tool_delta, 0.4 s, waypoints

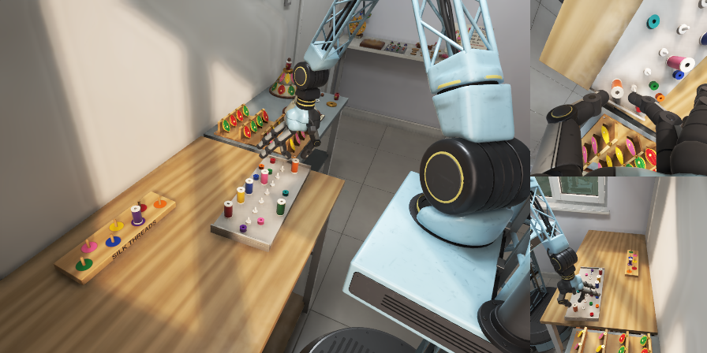R 148 617 1011, -4 100 -1, -98 -4 -17, 32, tips 0 -29 176, 30 124 157, 0 27 178, -30 125 157. Camera 713, 4 58 81, 100 -6 0

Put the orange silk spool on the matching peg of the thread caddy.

R500498527500500500500t500500500i500500500m500500500r500500500
